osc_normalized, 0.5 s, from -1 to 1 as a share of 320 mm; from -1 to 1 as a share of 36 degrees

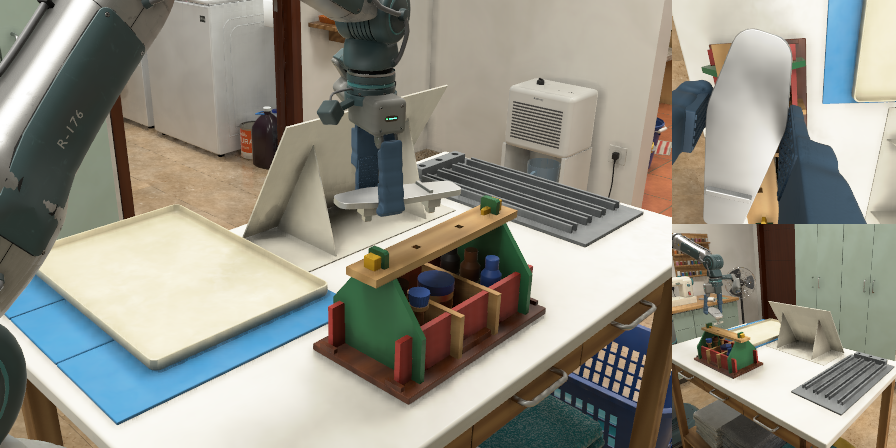R 660 174 1107, -1 0 -100, 30 95 -1, 57. Base. Camera -40 -544 1513, 61 68 -41, 75 -67 -1

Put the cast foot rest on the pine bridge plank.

[0.075, -0.172, -0.081, 0.005, -0.001, 0.496, -0.04, 0.000, 0.000, 0.000]
